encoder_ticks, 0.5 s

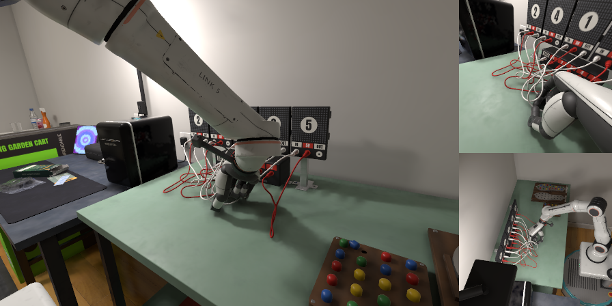R joints 21 16 116 -107 -62 119, 557 -8 776, -19 37 -91, 89 46 1, 0, tips 26 58 153, 27 76 155, 9 64 89, -14 61 80, -31 59 72. Torso joints 328. Base. Camera 131 -386 1097, 77 58 -28, 59 -81 -6
2291,2227,3367,834,1340,3400,0,26,58,153,27,76,155,9,64,89,-14,61,80,-31,59,72,328,0,0,2048

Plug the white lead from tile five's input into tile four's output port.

2283,2197,3351,818,1312,3459,0,25,64,151,27,71,154,9,64,88,-15,62,79,-31,59,72,328,0,0,2048
